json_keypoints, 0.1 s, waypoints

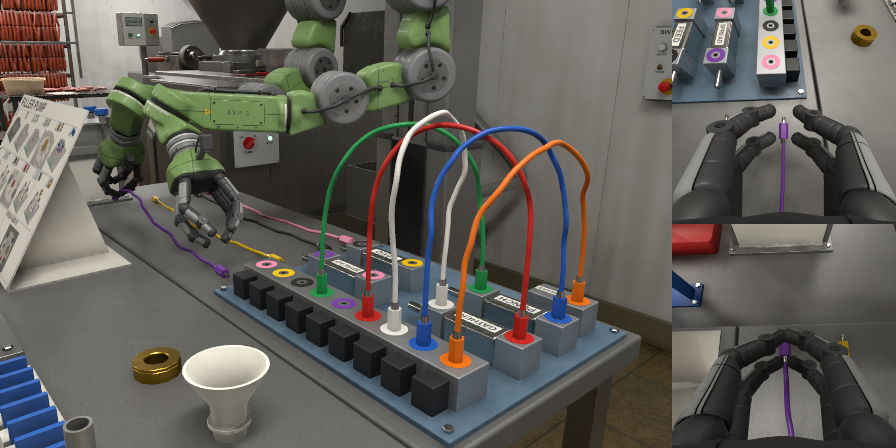R 572 -259 58, 9 -60 -80, -99 -15 0, 0, tips 18 -3 145, 18 5 145, -18 11 147, -18 -8 146. L 506 242 72, -6 69 -72, 100 8 0, 18, tips 18 17 147, 18 -17 146, -18 -17 146, -18 17 146. Base. Camera 799 1111 355, -49 -82 -29, -86 51 0
{"right": {"points": [561.2, -187.1, 153.8, 581.7, -257.6, 58.4, 562.0, -260.5, 58.4], "thumb": [18.4, -3.3, 144.5], "index": [18.4, 5.1, 145.2], "middle": [-18.4, 10.9, 146.5], "ring": [-18.4, -8.2, 146.2]}, "left": {"points": [513.3, 159.4, 159.2, 524.9, 243.4, 72.2, 487.2, 240.2, 72.4], "thumb": [18.4, 16.9, 146.6], "index": [18.4, -16.9, 146.4], "middle": [-18.4, -17.2, 146.2], "ring": [-18.4, 17.2, 146.4]}, "base": [0.0, 0.0, 0.000]}

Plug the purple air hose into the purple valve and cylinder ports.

{"right": {"points": [562.2, -191.9, 158.0, 581.4, -258.6, 59.6, 561.6, -261.4, 59.6], "thumb": [18.4, 33.9, 113.8], "index": [18.4, -44.8, 94.6], "middle": [-18.4, -43.8, 94.6], "ring": [-18.4, 44.7, 94.3]}, "left": {"points": [516.1, 126.0, 95.4, 526.0, 235.8, 44.4, 488.5, 232.7, 44.4], "thumb": [18.4, 16.8, 146.6], "index": [18.4, -16.6, 146.4], "middle": [-18.4, -17.5, 146.0], "ring": [-18.4, 17.9, 146.9]}, "base": [0.0, 0.2, 0.000]}
